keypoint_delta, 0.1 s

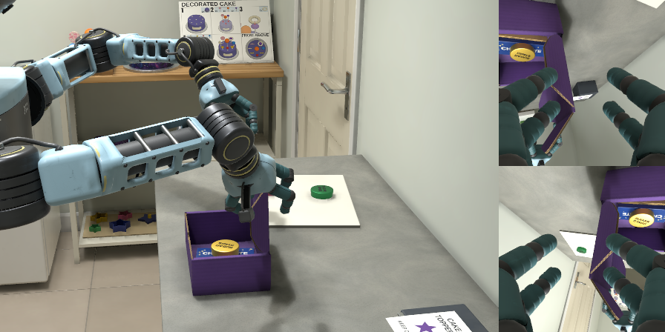R 28 465 1113, 29 73 62, -96 23 18, 44, tips 19 -30 131, 19 30 131, -19 30 131, -19 -29 131. L -22 464 1467, 45 73 -52, 87 -23 43, 44, tips 19 30 131, 19 -30 131, -19 -30 131, -19 30 131. Base. Camera 679, 0 34 94, 100 0 0

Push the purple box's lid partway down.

R532512492481484533481511489t500500500i500500500m500501500r500499500 L530512516490484464477510506t500500500i500499500m500500500r500500500 B500500500
